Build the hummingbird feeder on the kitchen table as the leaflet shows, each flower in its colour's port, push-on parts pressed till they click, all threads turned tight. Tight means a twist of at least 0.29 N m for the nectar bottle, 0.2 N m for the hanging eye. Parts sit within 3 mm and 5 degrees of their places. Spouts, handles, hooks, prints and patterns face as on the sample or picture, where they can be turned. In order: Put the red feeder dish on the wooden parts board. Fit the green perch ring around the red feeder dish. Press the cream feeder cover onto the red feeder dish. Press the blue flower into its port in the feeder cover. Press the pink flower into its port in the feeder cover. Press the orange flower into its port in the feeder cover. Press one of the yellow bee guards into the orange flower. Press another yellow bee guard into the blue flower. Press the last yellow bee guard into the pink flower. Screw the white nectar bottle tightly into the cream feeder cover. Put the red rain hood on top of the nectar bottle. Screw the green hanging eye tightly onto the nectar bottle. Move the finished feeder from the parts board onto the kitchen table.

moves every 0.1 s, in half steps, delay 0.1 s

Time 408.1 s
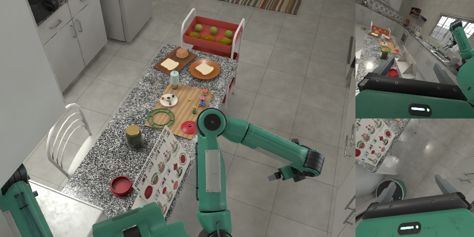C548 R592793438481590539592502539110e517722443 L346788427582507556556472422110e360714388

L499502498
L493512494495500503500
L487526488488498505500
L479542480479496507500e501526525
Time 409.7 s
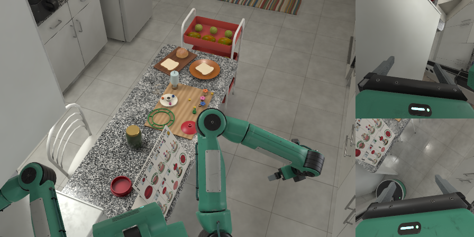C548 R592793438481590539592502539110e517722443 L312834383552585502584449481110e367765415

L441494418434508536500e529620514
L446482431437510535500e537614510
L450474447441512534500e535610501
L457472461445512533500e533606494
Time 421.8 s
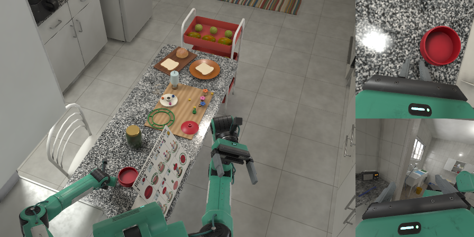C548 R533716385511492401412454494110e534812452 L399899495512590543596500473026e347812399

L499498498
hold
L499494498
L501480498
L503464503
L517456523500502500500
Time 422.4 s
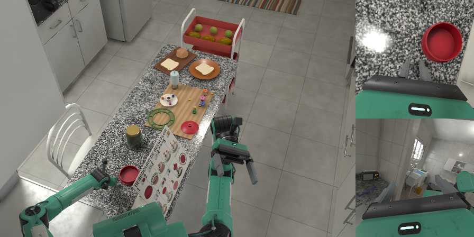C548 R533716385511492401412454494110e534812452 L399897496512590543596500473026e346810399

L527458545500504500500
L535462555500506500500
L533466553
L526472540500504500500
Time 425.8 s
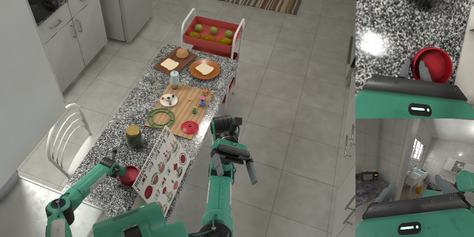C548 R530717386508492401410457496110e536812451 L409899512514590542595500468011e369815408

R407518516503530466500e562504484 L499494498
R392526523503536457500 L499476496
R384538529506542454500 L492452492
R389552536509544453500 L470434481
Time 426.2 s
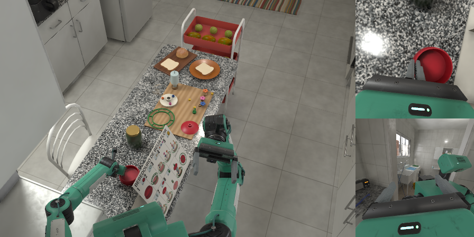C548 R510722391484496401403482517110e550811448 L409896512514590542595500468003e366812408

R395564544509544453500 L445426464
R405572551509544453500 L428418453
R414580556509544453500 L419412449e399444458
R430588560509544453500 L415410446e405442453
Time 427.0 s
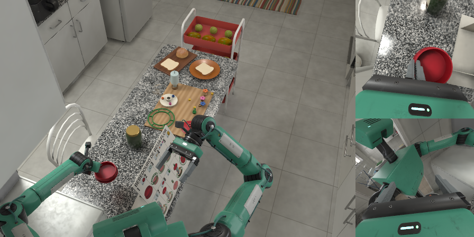C548 R478756415440536429438536570110e575803438 L380862494514589543595501468003e327791388

R492602576513544454500 L415408446
R502600577513546454500 L417410446500500500500
R510596577512546456500 L419412449
R516592577514546456500 L426420453e462464442
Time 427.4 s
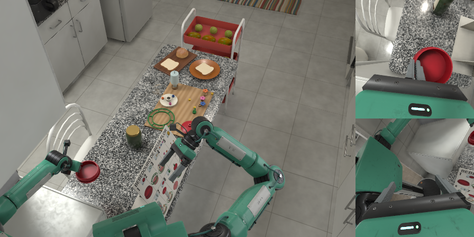C548 R476778432437561453478545587110e583798432 L362843483514589543595500468003e314782373

R524588579515546459500 L434430459e471468453
R526582580517548461500e515480490 L451448468
R529576578516550463500 L468464479
R529566578520552466500 L484480489
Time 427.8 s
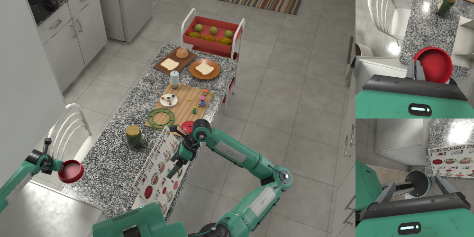C548 R481797449447583480521536591110e587794430 L350830475514589543595500468003e309777364

R525558577522552471500
R513544574525554478500 L499498498
R501530571527554485500
R491516562529548493500
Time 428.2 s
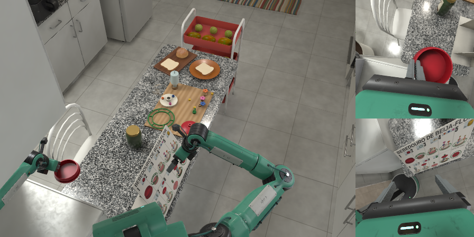C548 R485809466463592511560515578110e586794431 L348829475514590542595500468003e309776363

R486506550528540497500
R486500536521530499500
R489498524515520500500
R495498511508510500500
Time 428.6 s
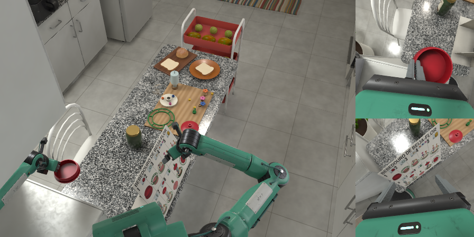C548 R483811475471590534578502562110e583795433 L348829475514589542595500469003e309776363

hold
hold
hold
hold
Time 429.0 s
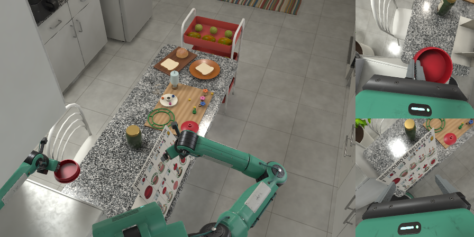C548 R482811477473588538581500558110e582796434 L348829475514589542595500468003e309776363

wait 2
R500500500
hold
R501498498
hold
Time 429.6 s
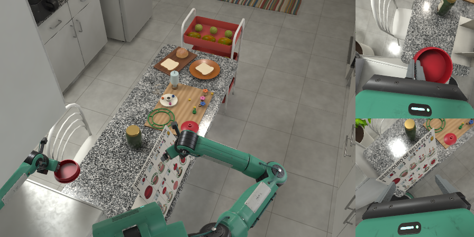C548 R482811477473588538581500559110e581796434 L348829475514589542595500468003e309776363

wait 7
B500499500
B501497502
B501493504
L502498499 B502488505
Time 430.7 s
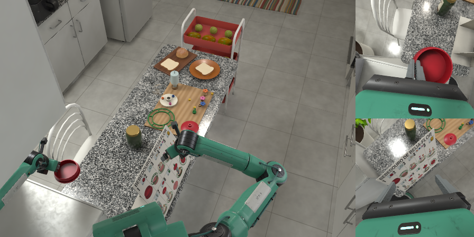C548 R482811478473588538581499559110e582796436 L348829475514589543595500469003e310776363

B503483507
B504480509
B504476511
B504472513
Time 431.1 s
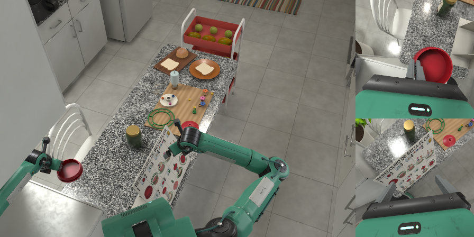C548 R486811482472588537579500561110e587796442 L352829476513589543596500471003e316777363

B505468515
B506465516
B506461518
B507458520
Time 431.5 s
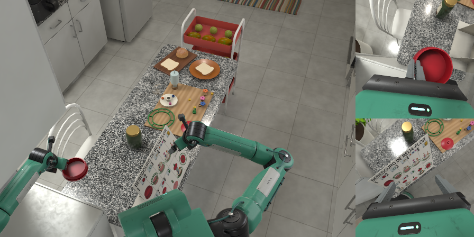C548 R492811490470588536576499565110e594796455 L358829477511589543597500476003e328776363

B508454521
B509451522
B509448524
B509445526
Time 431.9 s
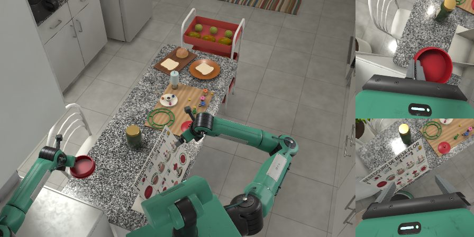C548 R499811501468588534572500570110e603796473 L367829480508589544598500483003e344777364

B510442527
B511439528
B511437529
B511435530
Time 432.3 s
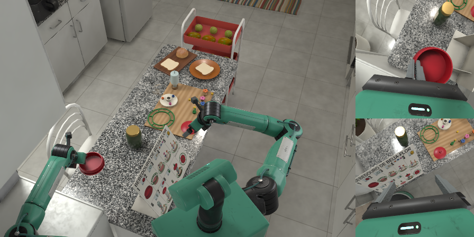C548 R507811516465588531566500575110e613796497 L377829483504589545600500491003e364777366

B512433531
B512431532
B513429533
B513428533
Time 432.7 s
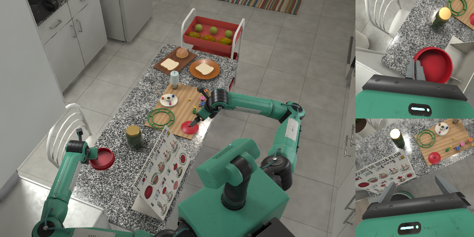C548 R515811533462588528558500581110e622796525 L388829489500589545600500500003e386777371

B514426534
B513426534
B514425535
B514424535
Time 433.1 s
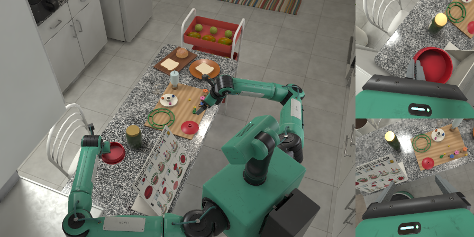C548 R521811553459588524550500587110e629796555 L400829496495589544599500510003e410777378

B514423536
B514423536
B514424535
B514424535
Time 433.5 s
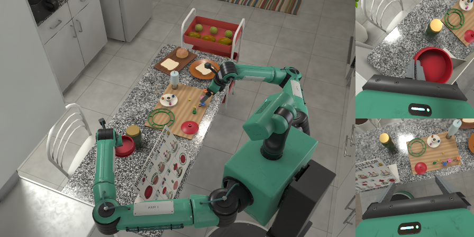C548 R525811575457588519540500592110e633796588 L411829505490589544598500521003e433777389

B513425535
B513425535
B513426534
B514428533
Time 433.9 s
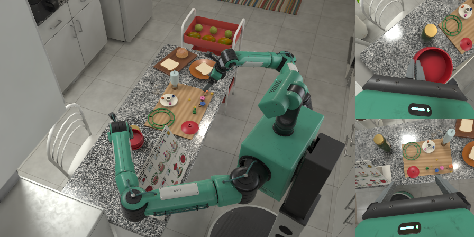C548 R527811593456588515532500595110e633796612 L420829513487589543595500530003e450777397

B513429533
B513430532
B512432531
B512434530
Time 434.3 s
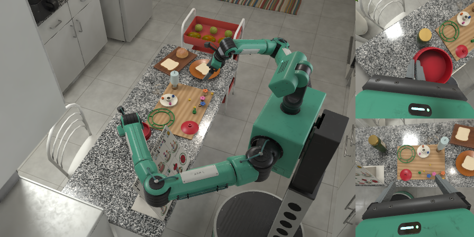C548 R527811615454588510521500598110e630796649 L429829524482589541592500540003e474777414

B511437530
B511439529
B510441527
B510443526
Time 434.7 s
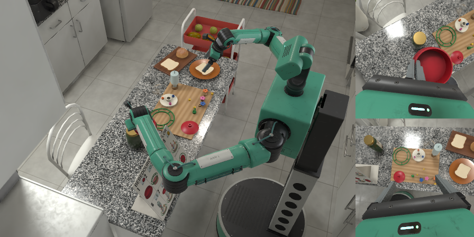C548 R526811632453588506513500599110e625796675 L436829533479589539588500548003e490776428

B509447525
B509450523
B508453521
B507456520
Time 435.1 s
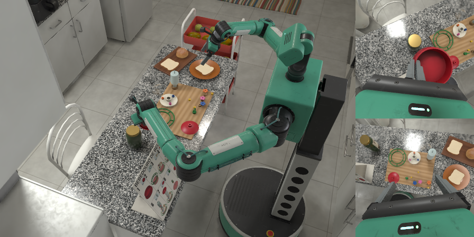C548 R524811646453588503506500600110e620796696 L441829541476589538584500554003e502776440

B507460519
B506463517
B505467515
B505471514
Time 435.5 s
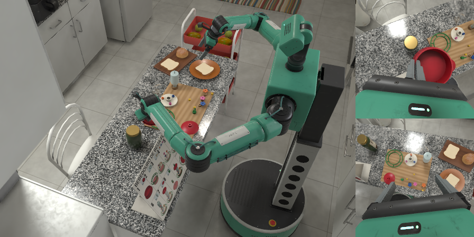C548 R521811657453588501501500600110e615796711 L444829547474590536582500558003e510776449

B504475512
B503479510
B503483508
B503487506
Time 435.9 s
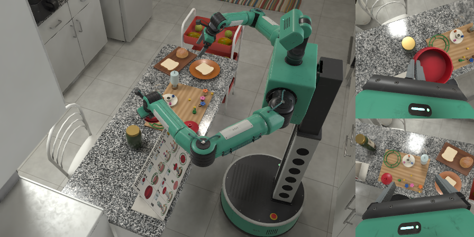C548 R520811662453588499498500600110e611796720 L446829551473589535580500560003e515776455

B501490504
hold
hold
hold
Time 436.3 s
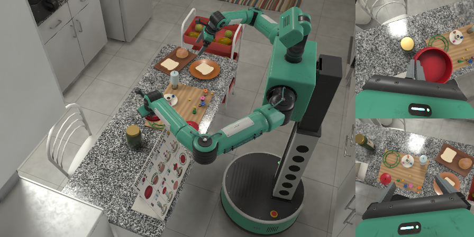C548 R519811664453588499497500600110e610796722 L446829552473590535579500561003e516776456

hold
hold
hold
hold
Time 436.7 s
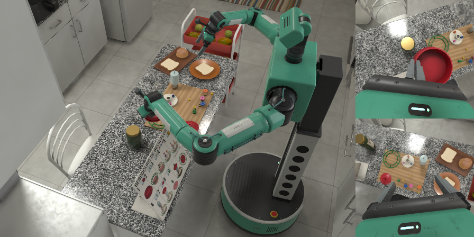C548 R519811664453588499497500600110e610796722 L446829551473589535579500561003e516777456

hold
hold
hold
R495508486500502500460
R487518472500504500460
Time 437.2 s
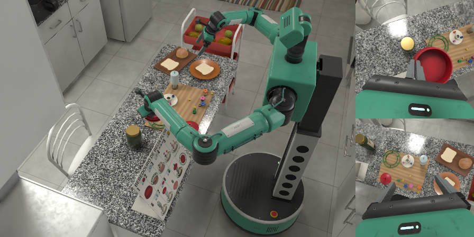C548 R519811664453588499497500600108e609796722 L446829551473589535579500561003e516776456

R477530454500506500460
R468540442500508500460
R461550429500510500460
R459554421499512502479
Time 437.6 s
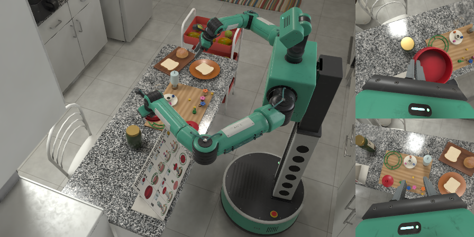C548 R513818653453588501502500600025e597802715 L446829551473589535579500561003e516776456

R458556418499512502500
R459554421500512500500
R463548430500510500500
R471540440499508502500
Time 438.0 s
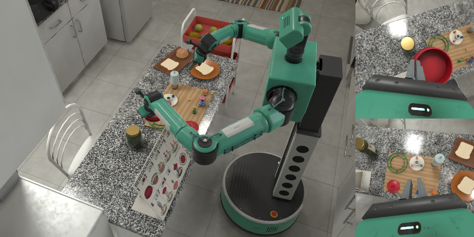C548 R504830636454588505511500599015e581810703 L446829551473589535579500561003e516776456

R479528457499508502500
R487518472
R493510486500502500500
hold
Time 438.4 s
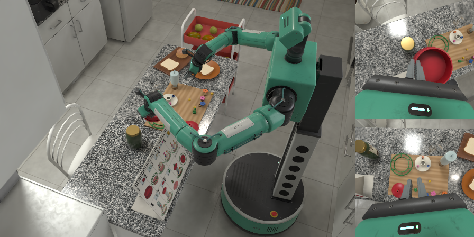C548 R499836628454588507515500599015e576814697 L446829551473589535579500561003e516776456

hold
hold
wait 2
R503498503
hold
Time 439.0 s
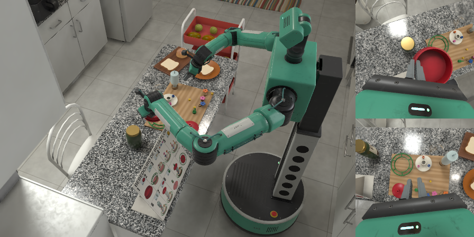C548 R499837628454588507516500599015e576814697 L446829551473589535579500561003e516776456

hold
hold
hold
hold
R504498501
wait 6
R501478498500498500500
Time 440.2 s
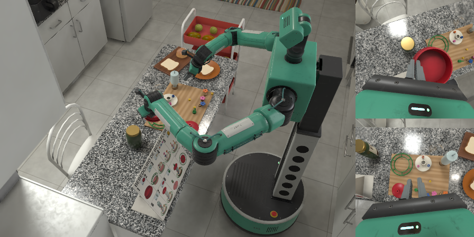C548 R499837628454588507516500599015e576814698 L446829551473589535579500561003e516776456

R496468491500496500500
R484502475500488500500
R470550459500478500500
R460584448500470500500
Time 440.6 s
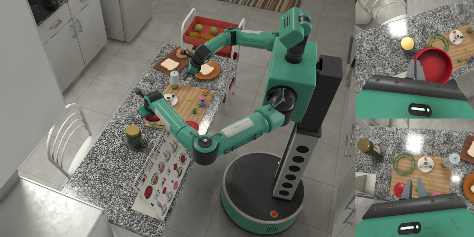C548 R496838623454589503507500600015e573814695 L446829551473589535579500561003e516776456

R457594443500466500500
R456600440500466500500
R457598438500466500500
R457600437500464500500
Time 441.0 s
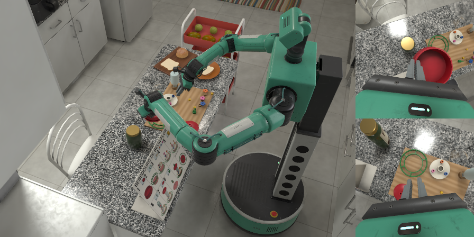C548 R486859610455589492482500598015e570822686 L446829551473589535579500561003e516776456

R457598438500464500500
R458598441500466500500
R458596441499466502500
R463586446499470502500
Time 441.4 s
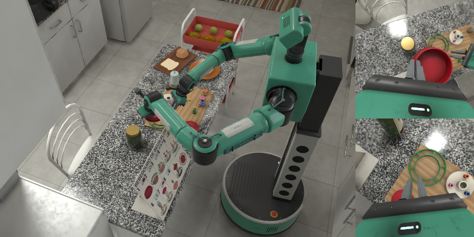C548 R477878599458589483461500592015e566827677 L446829551473589535579500561003e516776456

R472574457498476499500
R482556476500484500500
R494542490
R501520498499498502500
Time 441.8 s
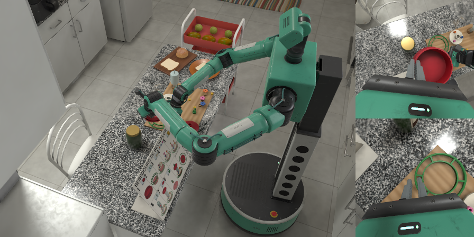C548 R472893591462589477447500585015e562831666 L446829551473589535579500561003e516776456

hold
hold
hold
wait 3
R504510501
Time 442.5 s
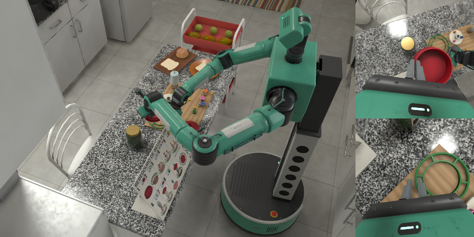C548 R471894591461589476447500585015e563832665 L446829551473589535579500561003e516776456

R502524501
R502528501
R502524501
R504524501
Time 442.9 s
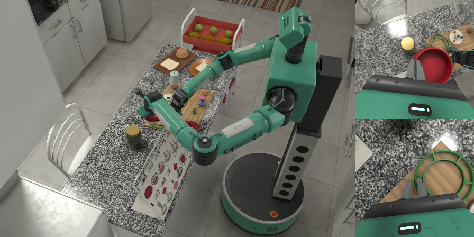C548 R471900591461589476447500585015e563834664 L446829551473589535579500561003e516776456

R504520501
R504510501
hold
hold
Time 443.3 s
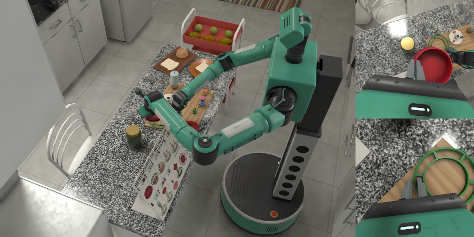C548 R472902591461589476447500585015e564835663 L446829551473589535579500561003e516776456

R502502501501500498485
R502498501
R502496501
R502492501
R504478501
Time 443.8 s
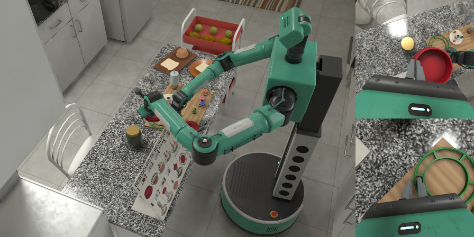C548 R471902591462589476447500585015e563835663 L446829551473589535579500561003e516777456

R504460501
R503438505
R502428517 L503500503
R501438550500496500500 L507512512
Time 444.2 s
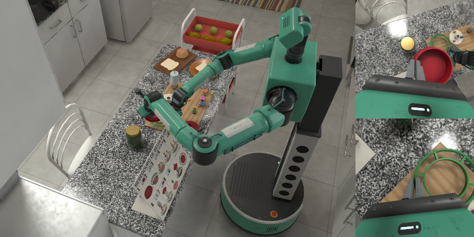C548 R472894591462589476447500585006e563832665 L446829551473589535579500561003e516776456

R504458584500492500500 L512528526
R504476609500490500500 L518546542
R505490613500490500500 L520558555
R503496611500490500500 L524572563500498500500
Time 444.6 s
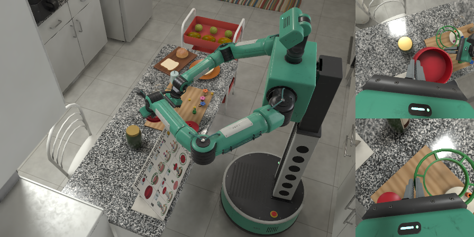C548 R472885609463589474442500582006e568826681 L448836558473589535579500561003e513780461

R502496606500490500500 L527582567
R503494594500490500500 L528588572
R503496580500492500500 L528586574e478540565
R503496559 L530586572e482542566
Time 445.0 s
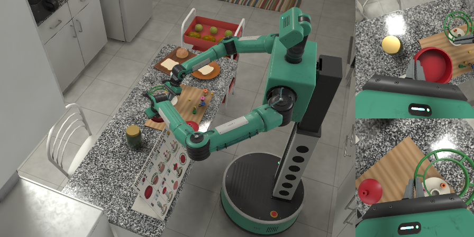C548 R472884631465589471436500577006e574823690 L453854572473590535579500562003e509789473

R503496542500498500500 L530586572499498502500e485548571
R503496519 L528588572e488550574
L528586572502498501500e492552576
L527582567
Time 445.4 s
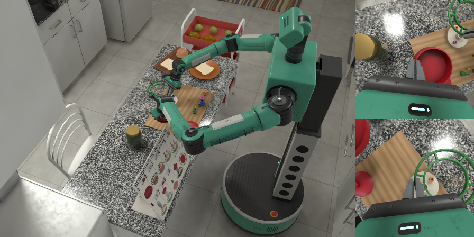C548 R472884638466589470435500576006e576822692 L458874588472590535578500562003e506798487

L524576563
R502498501 L520566549
L514554531
R502498499 L509540513
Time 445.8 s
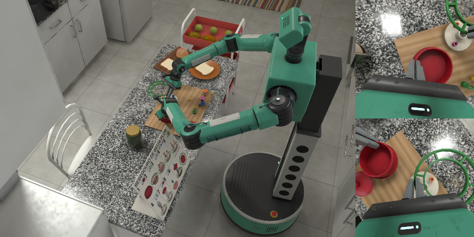C548 R472884638466589470435500576006e576822692 L463890600472589535578500563003e507808499

L503528503
L502524499
L502520499
L502510499
